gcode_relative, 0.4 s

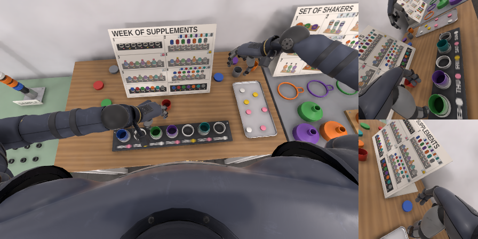R 520 -300 152, 0 0 -100, 76 64 0, 59, tips 15 10 125, 24 83 125, 6 84 126, -10 40 66, -21 39 59. L 333 66 90, 0 0 -100, -61 79 0, 58, tips 15 -10 124, 23 -83 126, 6 -83 125, -10 -40 62, -22 -39 56. Base. Head -6 69. Camera 105 -5 675, 36 -4 -93, -10 -100 0

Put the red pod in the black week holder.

T1 G91 G1 X0.0 Y0.0 Z0.0 A0.0 B0.0 C0.0 S59.2
T2 G91 G1 X71.8 Y-28.6 Z2.3 A0.0 B0.0 C0.0 S58.5
T2 M100 (ring) 0.1 0.4 2.6
T2 M100 (little) 0.4 0.3 3.1
